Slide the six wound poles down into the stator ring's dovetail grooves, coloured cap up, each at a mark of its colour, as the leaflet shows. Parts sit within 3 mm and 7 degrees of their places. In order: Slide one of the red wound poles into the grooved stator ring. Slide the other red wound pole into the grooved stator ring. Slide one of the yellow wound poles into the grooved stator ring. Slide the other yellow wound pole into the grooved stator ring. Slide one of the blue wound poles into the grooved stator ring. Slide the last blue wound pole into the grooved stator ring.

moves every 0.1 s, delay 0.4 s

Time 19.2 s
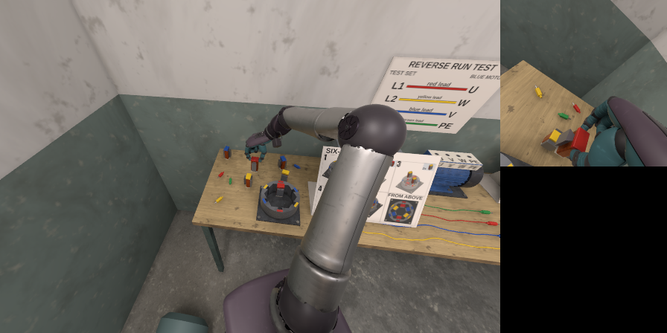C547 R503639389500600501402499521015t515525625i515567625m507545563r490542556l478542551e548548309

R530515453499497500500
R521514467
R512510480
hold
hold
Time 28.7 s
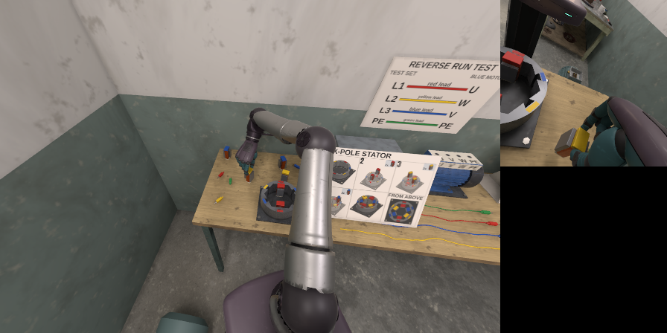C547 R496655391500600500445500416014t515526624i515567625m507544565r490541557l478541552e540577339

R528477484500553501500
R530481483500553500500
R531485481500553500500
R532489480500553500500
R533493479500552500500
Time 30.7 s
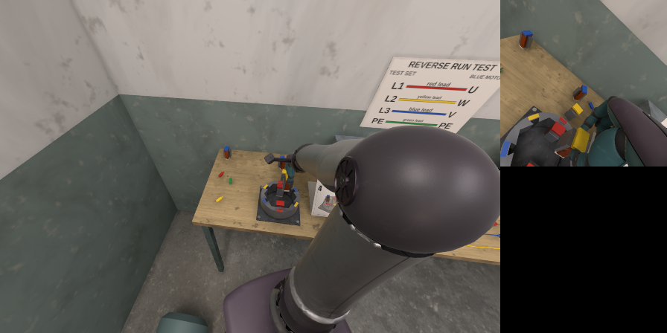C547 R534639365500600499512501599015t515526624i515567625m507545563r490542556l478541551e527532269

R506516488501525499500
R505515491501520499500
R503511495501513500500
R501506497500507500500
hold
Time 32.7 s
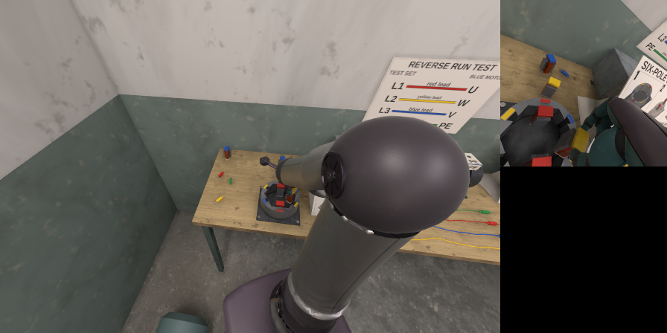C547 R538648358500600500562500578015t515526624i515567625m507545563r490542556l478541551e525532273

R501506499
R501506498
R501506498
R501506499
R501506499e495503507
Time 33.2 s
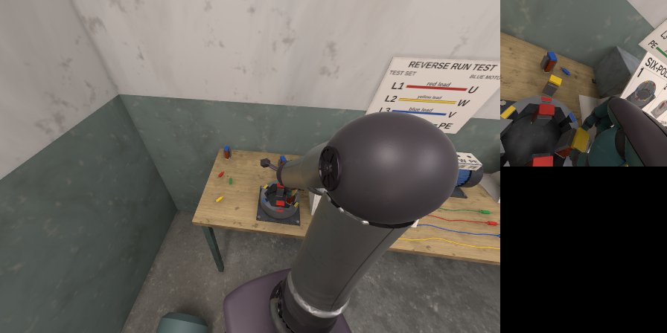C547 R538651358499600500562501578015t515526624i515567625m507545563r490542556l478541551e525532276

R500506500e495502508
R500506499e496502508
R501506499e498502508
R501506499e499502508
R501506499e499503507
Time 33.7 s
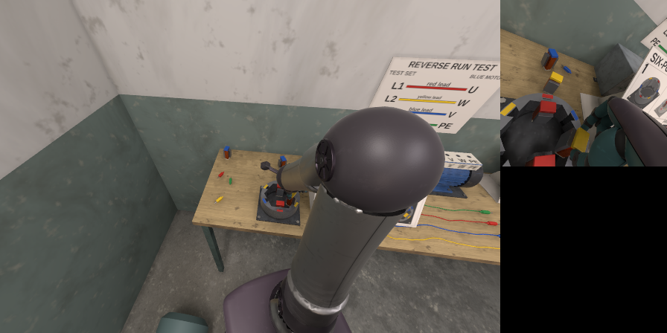C547 R538654357499600500562501578015t515526624i515567625m507545563r490542556l478541551e525533279

R500506499
R500506499
R500506499
R501506499
R501506499
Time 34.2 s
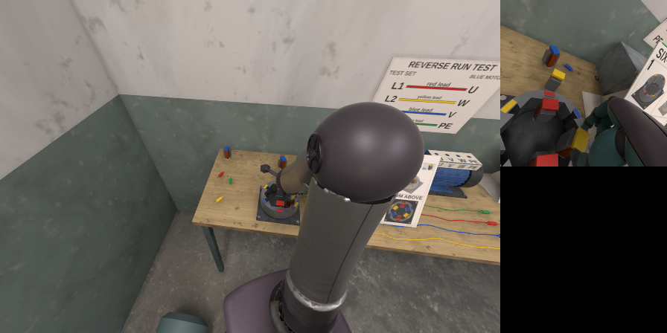C547 R538657357499600500562501578015t515526624i515567625m507545563r490542556l478541551e524534282

R501506499
R501506499
R501506499
R501506499
R500506499
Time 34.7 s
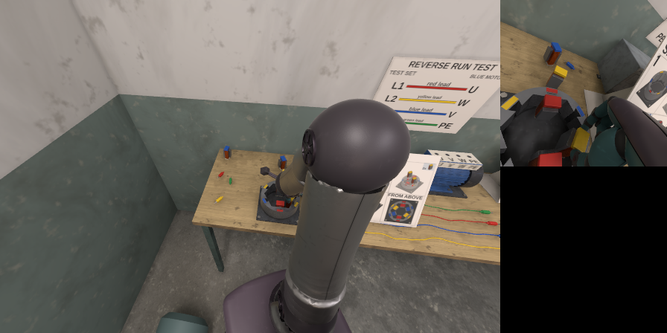C547 R538660357499600500562501578015t515526624i515567625m507545563r490542556l478541551e523534285

R500506499
R500505499
hold
hold
hold
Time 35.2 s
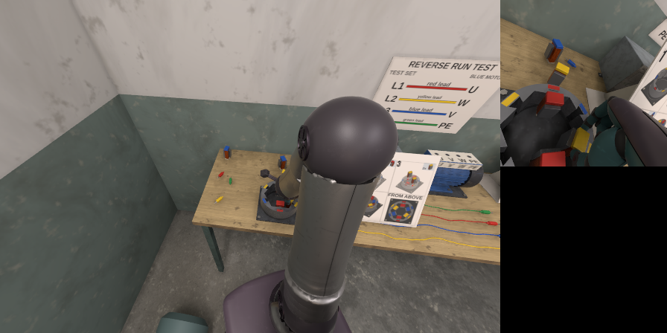C547 R538663357499600500562501578015t515526624i515567625m507545563r490542556l478541551e523535289

hold
R501500499t500509498i501491498
Rt499500500i500499500
Rt500498500i500502500
Rt500496500i500504500
Rt500494500i500507500m500499503r500499502l500499501
Rm500499507l501498505
Rt500498500i500503500m500498507r500499506
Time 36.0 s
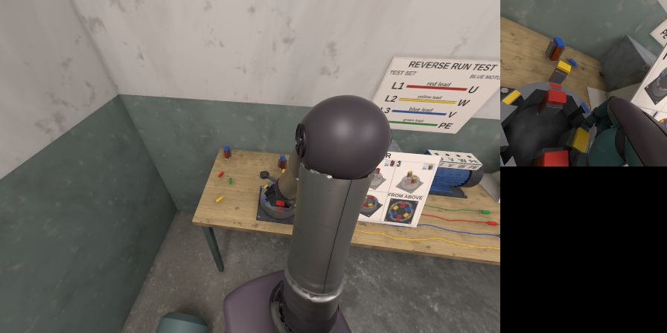C547 R538665357499600500562501578016t515525624i515568625m507545563r490542556l478541551e522536291

R500499500m499500506r500499504
Rm499500505l500500502
Rr500500502l500500502
Rm500500502
R501496499500501500500r500500502l500500502
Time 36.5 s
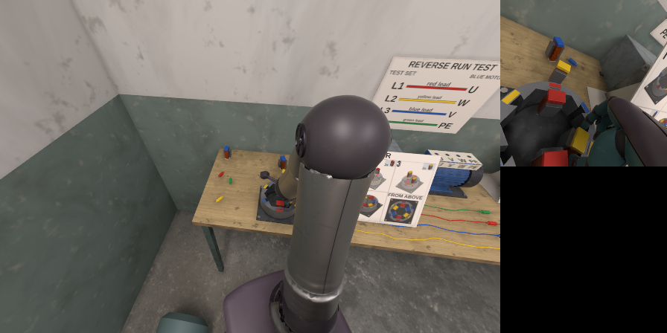C547 R538665357499600500562501578026t515519624i515575626m507544569r490541559l479539555e522536291

R501491498500504500500r500500502
R501483502501510500500t500497500i500503500r500500502l500500502
R501476510500518499500r500500502
R501474522500528500500
R500478534499536500500
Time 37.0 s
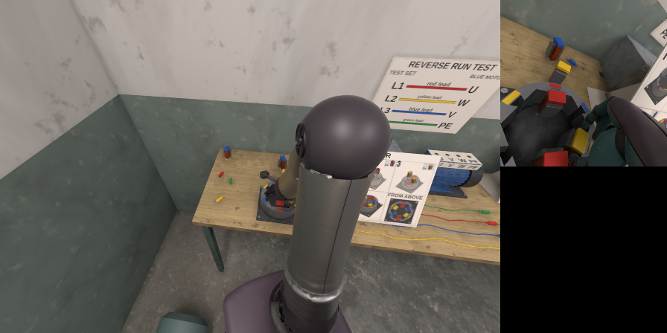C547 R538664357499600500562501578025t515519624i515575626m506543574r490540563l479539558e522536290

R499486544499543501500
R499494553499547500500
R499501558500549500500
R500506559500548500500
R500510556500545500500e492548569
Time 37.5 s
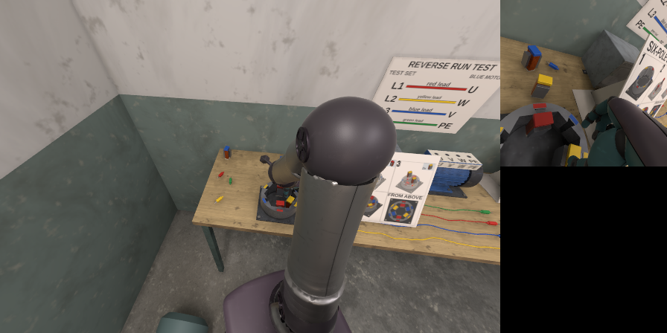C546 R539656364500600501582500558029t515516624i515578626m506544574r490540566l478539560e522536290

R501511550500539500500
R501511540500531500500
R501508527500522500500
R501505516500513500500
hold
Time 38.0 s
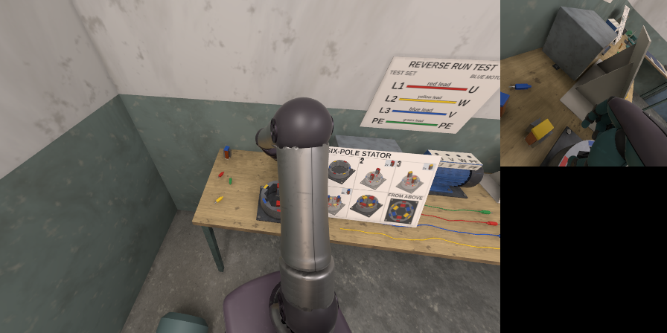C547 R539656387500600500600500494029t515516624i515578626m506544574r490540566l478539560e517549316

hold
hold
hold
hold
R500500499
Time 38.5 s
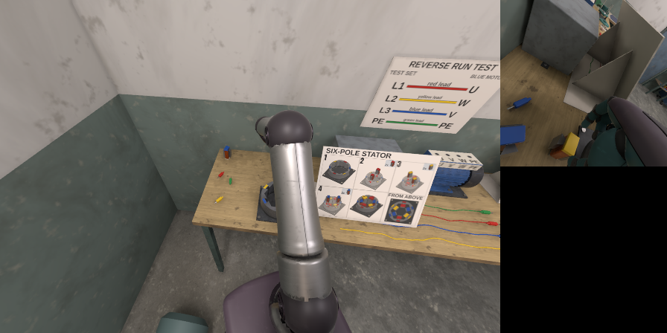C547 R539659398500600500593500463029t515516624i515578626m506544574r490540566l478539560e517562330

R500502499
R500505499
R500510499
R500514499
R500516499t500506500i500495500
R500515499
R500512499i500495500
R501508499t500504500i500494500
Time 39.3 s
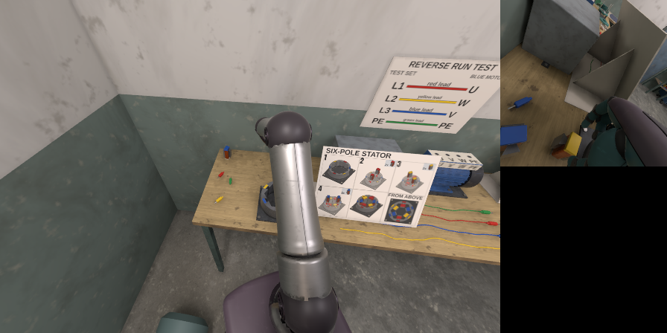C547 R539661398500600500593500463029t515516624i515578626m506544574r490540566l478539560e516563330

R501504499t500504500
Ri500494500
Rt500504500i500494500
Rt500502499i500497499
Rt501509498i501491497m500500499r500500498l501500499
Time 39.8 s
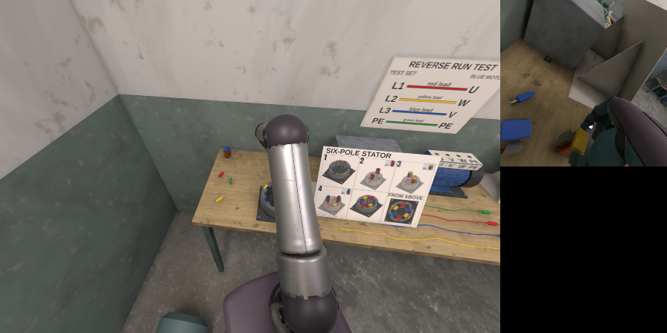C547 R539667398500600500593500463020t515522624i515572626m506543574r490540566l478539560e516566332

Rt501515496i502485495m500500497r500500497l501500497
Rt501517495i502483495
Rt501517496m500500497r500500497l501500497
Rm500500497r500500497
Rm500500497l500500498
Rm500500497r500500497l500500498
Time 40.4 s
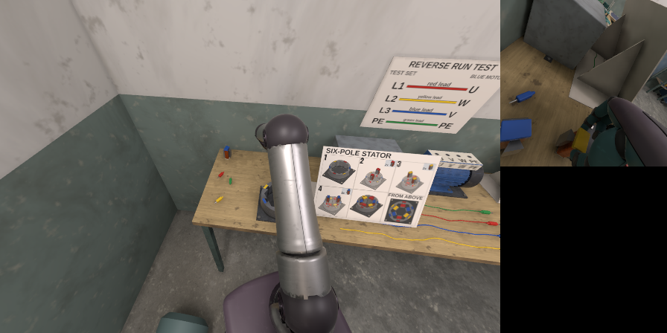C547 R539667398500600500593500463015t515525624i515567625m506544572r490540564l479539558e516566332

R500498499
Rm500500497r499500497l500501498
hold
Rm500500497r500501498l500501498
hold
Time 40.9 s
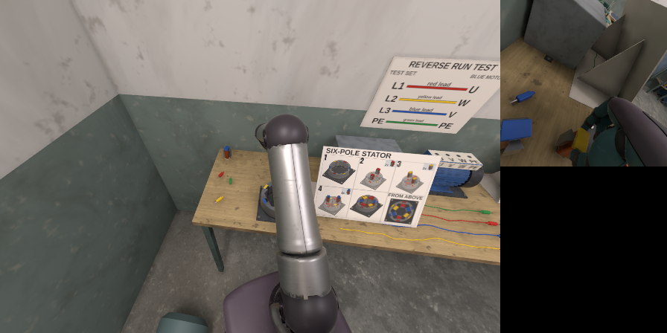C547 R539667398500600500593500463015t515526624i515567625m506544567r491540560l479539554e516566332

hold
R500492500500498500500m500501499r499501499l500501499
R499484500500494500500
R496467498501485500500
R493452495501477500500r500502499e504464468
R487442487500467500500
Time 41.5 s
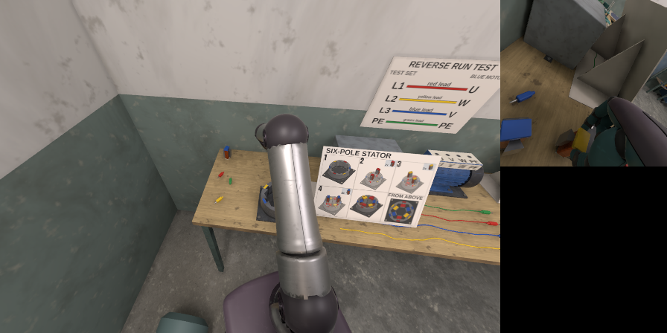C547 R539667398500600500593500463015t515526624i515567625m506544564r491541557l479541552e516566332

R483441479500460500500
R477449470500455500500
R474460462500452500500
R471477456500452500500
R471492454500454500500
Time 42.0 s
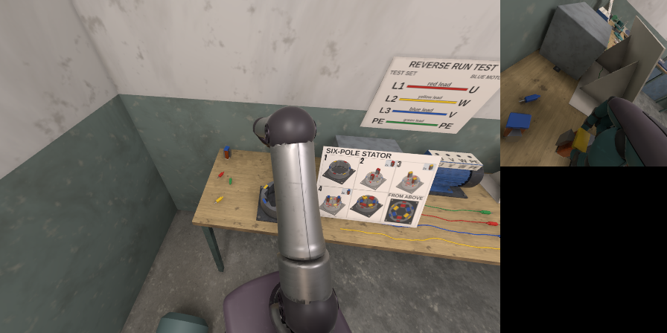C547 R537654397500600500599500485015t515526624i515567625m506545563r490543556l478542551e517556323

R473507456500458500500
R478516462500464500500
R485520472500473500500
R492518482500483500500
R497512491500491501500
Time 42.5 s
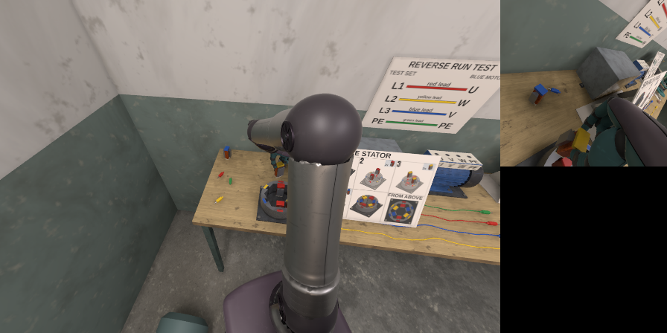C547 R526640383500600500587500549015t515526624i515567625m506545563r490543555l478542551e520538296

hold
hold
hold
hold
hold
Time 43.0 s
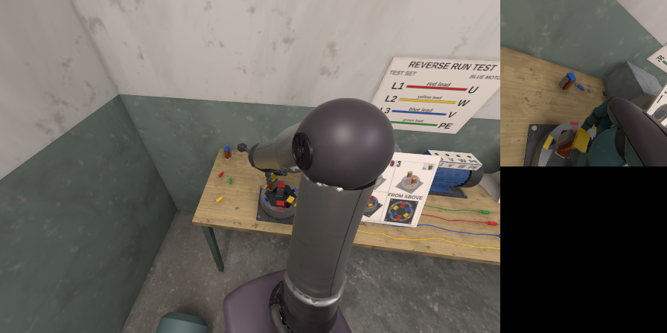C547 R519647372500600500563500578015t515526624i515567625m506545563r490543555l478542551e521535287

R501500499
R501502499500499500500
R501504499
R501505500
R500506500
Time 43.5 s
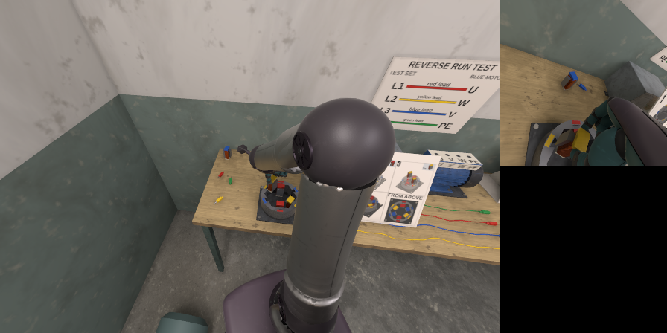C547 R519648372500600500562500578015t515526624i515567625m506545563r490543555l478542551e521535287

R500506500
R500506500
R500505499
R500506499
R500506499
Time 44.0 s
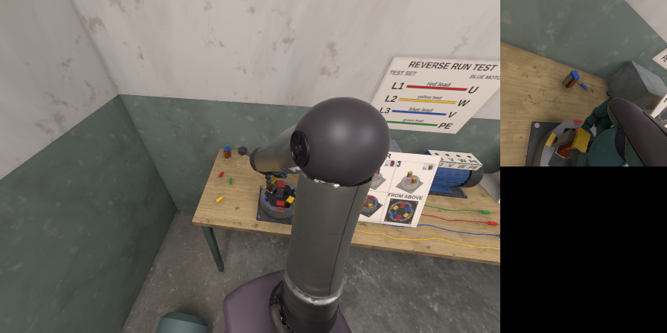C547 R519650372500600500561500579015t515526624i515567625m506545563r490543555l478542551e520535288

R501506500
R501505500
R501505499
R500506499
R500506499
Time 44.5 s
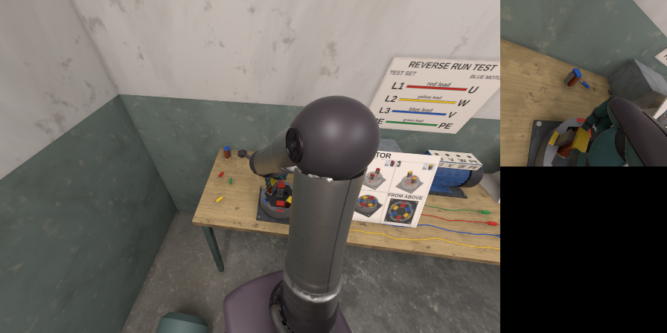C547 R519653372500600500562500579015t515526624i515567625m506545563r490543555l478542551e519536291

R501506499e501503506
R501506499
R501506499t500516495
R500506499
R500506499
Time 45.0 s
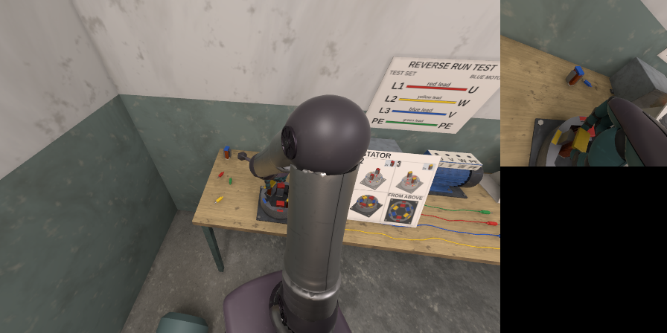C547 R519656372500600500562500579015t515526624i515567625m506545563r490543555l478542551e518537293

R501506499
R501506499
R501506499
R501506499
R501505499
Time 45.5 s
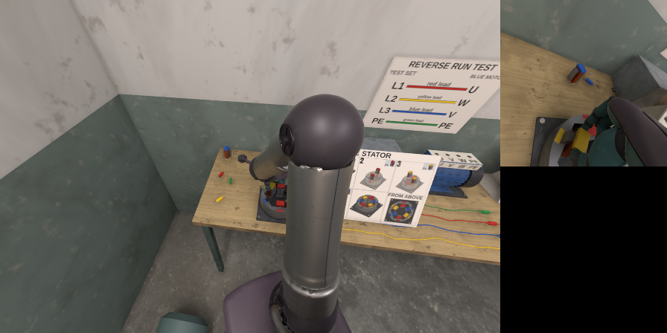C547 R519659372500600500562500579015t514526624i515567625m506545563r490543555l478542551e518538296

R501505499
R500506499
R500506499
hold
hold
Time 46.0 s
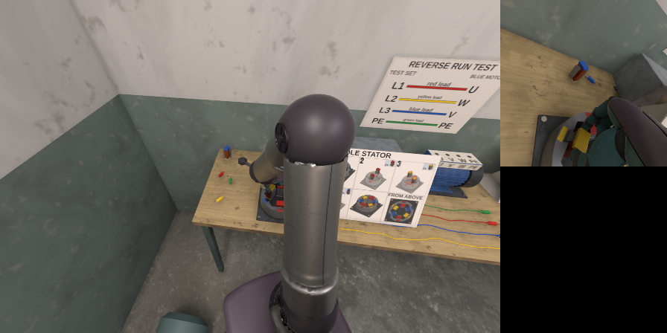C547 R519662372500600500562500579015t514526624i515567625m506545563r490543555l478542551e517539298

R501499499
hold
hold
Rt501511497i502488497
Rt500503499i500497499
Rt500499500i500501500
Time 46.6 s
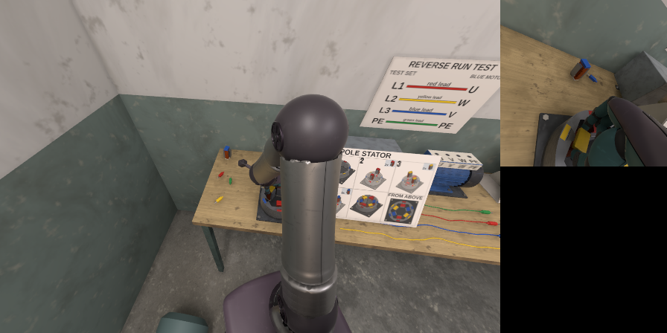C547 R519665372500600500562500579015t514526624i515567625m506545563r490543555l478542551e516540300

Rt500497500i500503500
Rt500495500i500505500m500500501
Rt500494500i500506500m500499505r500499502l500499501
Rt500496500i500504500m500500506r500498506l501498505
Rm500500506r500499504l500499504
R501496499m500500506r500499506l500499503
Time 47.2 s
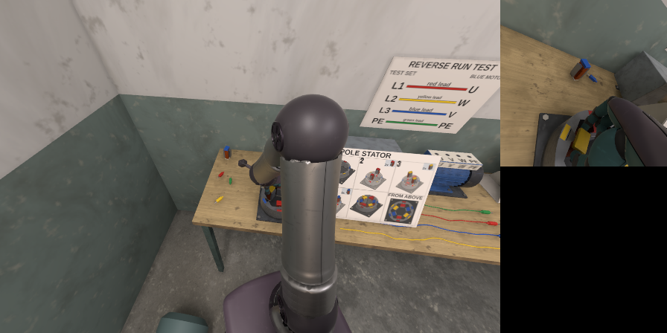C547 R519665372500600500562500579019t514523624i515570625m506545563r490543555l478542551e516540300

R501491499500499500500m500499505r500499505l501498503
R498482502500498500500t501497500i500503500r500499505
R493474508500497500500r500500502l501499502
R486471519500496500500r500500501l500500501
R478473530500495500500r500500501l500501501
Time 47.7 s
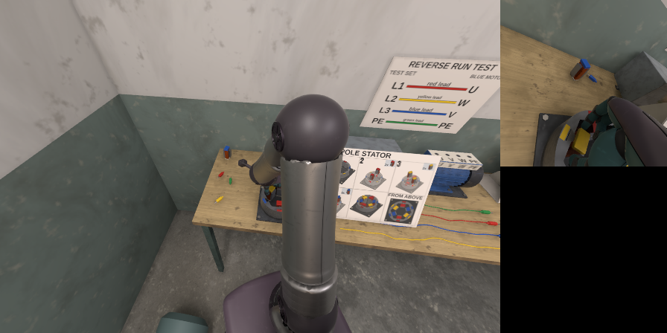C547 R519664372500600500561500579026t514518624i515575625m506544572r490541562l478540555e516540300

R469479540500493501500
R462485549500492500500l500501501
R456491556500491500500e494519537
R452497561501490500500e492525545
R450501564501490500500
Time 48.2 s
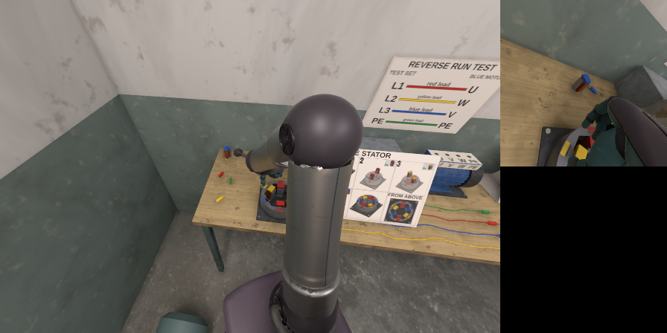C547 R514654379500600500557500582029t515516624i515578625m506543574r490540566l479538558e518538296

R449504565501490501500
R449506566501490500500
R449509565501490500500
R451510563501491500500
R454511560501491501500
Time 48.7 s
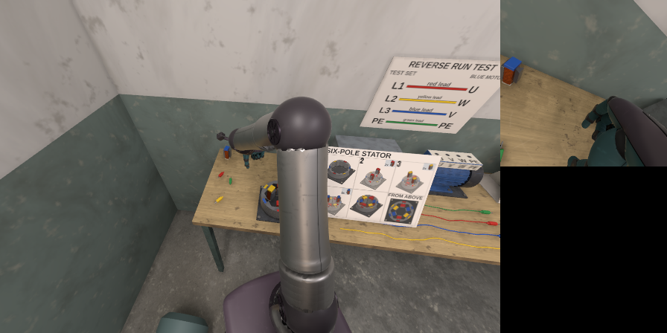C547 R496652403500600500546500589030t515516624i515578625m506543574r490540566l479539559e516546311

R459511554501492501500
R465510546501494500500
R472508536501495500500
R481505524
R490503513
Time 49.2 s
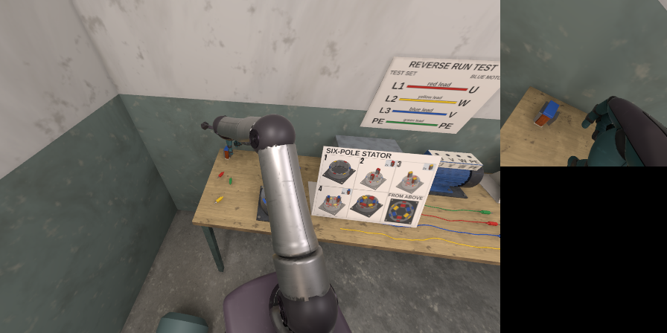C547 R475656430500600499534501594030t515516624i515578625m506543574r490540566l479539559e509565330

hold
hold
R501499500
hold
hold
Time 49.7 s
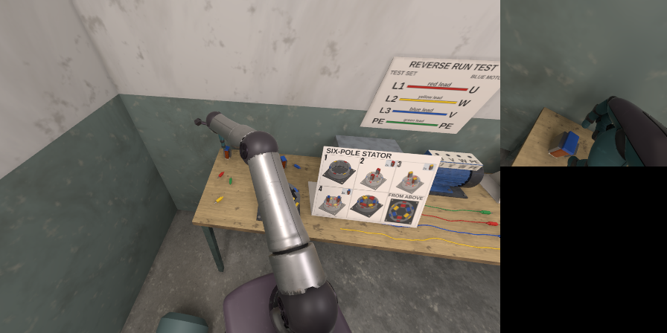C547 R466659442500600500528500596030t515516624i515578625m506543574r490540566l479539559e503582339

R501503500
R501507500e502507504
R501513499
R501516499t500505500i500495500
R501516499
R501514499i500495500
R501510499t500503500i500495500
R501506499
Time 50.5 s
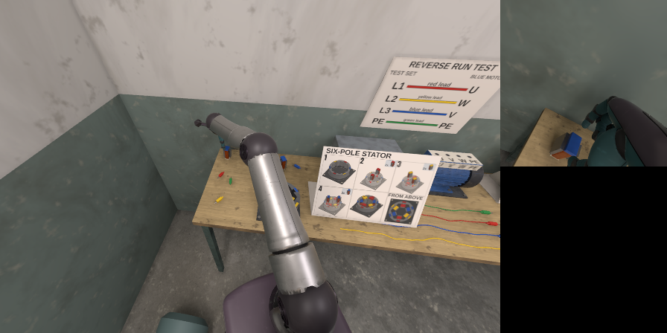C547 R466661443500600500528500596030t515516624i515578625m506543574r490540566l479539559e503584340

Rt500503500i500495500
Rt500503500i500495500
hold
Rt500503501i501500500
Rt500503500i501496499
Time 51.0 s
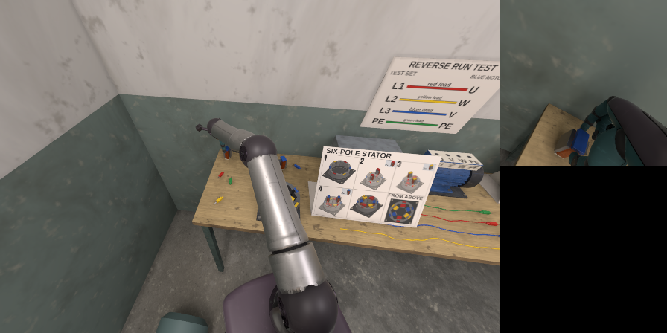C547 R466667442500600500528500596020t515521624i515570625m506543574r490540566l479539559e502587341

Rt500509498i501489497m500500498r500500497l500500498
R501500499t501515496i502483495m500500497l501500497
Rt501515496i502483495m500500497r500500497
Rt501516496i502483495m500500497r500500497l501501497
R501498499m500500497r500500497
R500492499m500500497r500500497l500500498
R501483498500499500500m500500497r500500497l500500498
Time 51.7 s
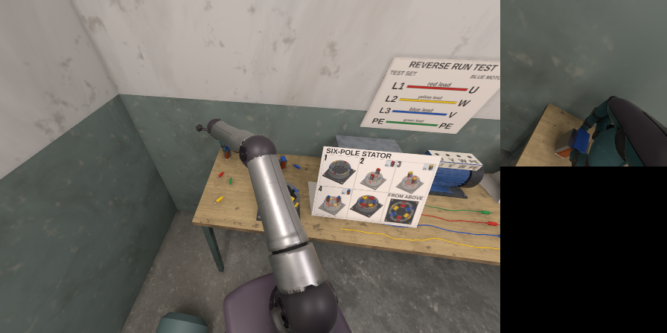C547 R466667443500600500528500596015t515524624i515567625m506543572r490540564l479539557e502587341

R504467495500497500500
R511451489500495500500m500500497r500501497l500501498
R523442478500492501500
R535440467500490500500
R547447456500488500500m500501498r499501499l500501499e551435461
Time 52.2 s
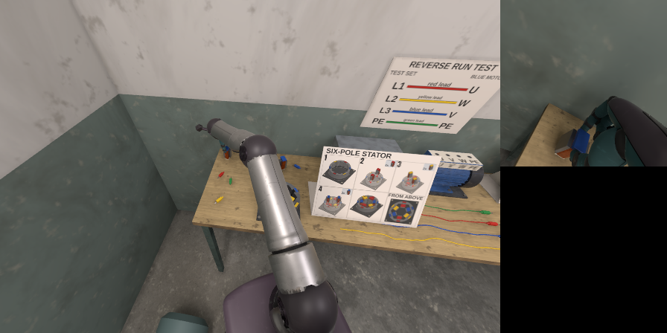C547 R466666442500600500528500596015t515524624i515566625m507543567r490540560l479540554e502586341

R553457448500487500500e555439455
R558468443500486500500
R560476441499485500500m500501499r500501499
R561482439499484500500
R561487439499484500500
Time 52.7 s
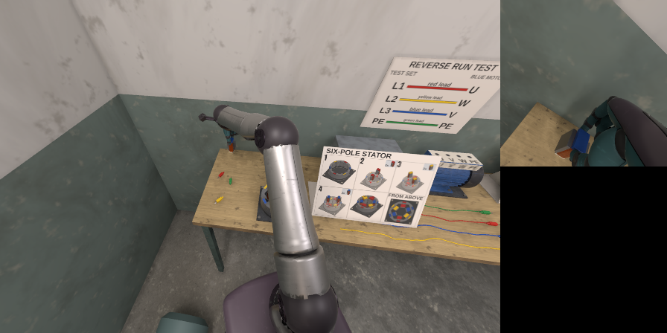C547 R475645433500600500517500598015t515524624i515566625m507544564r490541557l479541552e514565331

R561492439500484500500
R561496439500484500500
R561501439499485500500e538485444
R560505440499486501500e532489446
R559511441499487501500e527493450
